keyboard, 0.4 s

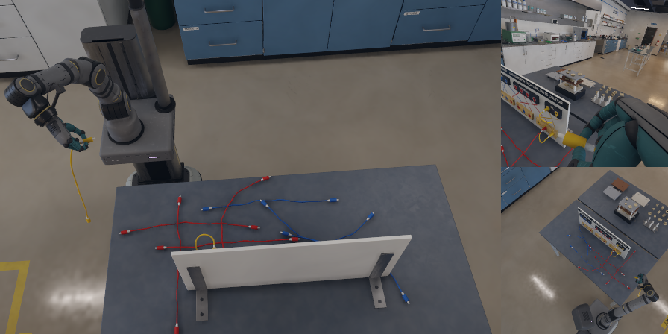R -500 1052 764, 56 81 16, 28 0 -96, 3, tips 14 26 90, 16 46 92, 6 37 53. Base. Camera 1574, -3 84 54, 100 3 0

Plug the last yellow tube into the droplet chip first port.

> x3 thumb 1 1 -1
